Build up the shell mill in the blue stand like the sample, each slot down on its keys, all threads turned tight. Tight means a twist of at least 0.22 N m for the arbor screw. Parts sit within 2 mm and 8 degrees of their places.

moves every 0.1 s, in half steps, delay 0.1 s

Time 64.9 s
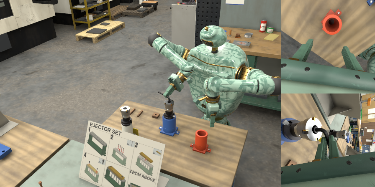C531 R525695568432550447460413470007e515636645 L578709521500600500501500600074e651657517

R515500509500562500500
R516500508500566500500
R516500506500566500500
R515500505499552498500
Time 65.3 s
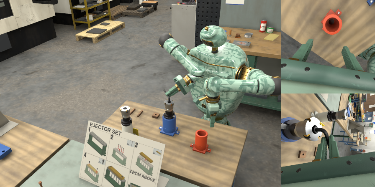C531 R527695569415550484451413489007e532633630 L578709521500600500501500600074e651657517

R512500502497538499513
R507500501497520499500
hold
hold
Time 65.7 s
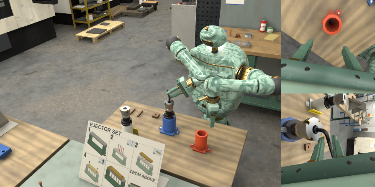C531 R529695570414550505450414502020e542635623 L578709521500600500501500600074e651657517

R500498500500498500500
R509494501
R517488499500500496500
R517478504498500479500
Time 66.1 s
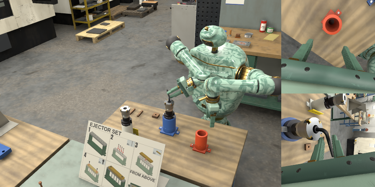C531 R530695570414551504449414502020e542635623 L578709521500600500501500600074e651657517

R509472507498500458480
R490474508497500430500
R470482506496500408500
R450500495496500402500
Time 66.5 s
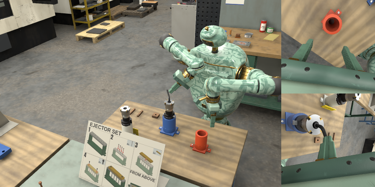C531 R531689571439579503421439503000e532634630 L578709521500600500501500600074e651657517

R443518483496500406500
R453534481496500428500
R468544485496500454500
R484538494498500479500
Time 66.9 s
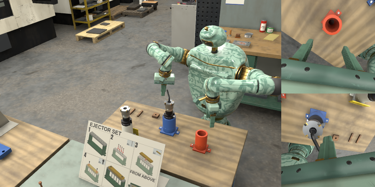C531 R521694567494600501400494504000e512647638 L578709521500600500501500600074e651657517

R498526501
R517512519e483518511
R534504534e481512521
R561500531e490504513
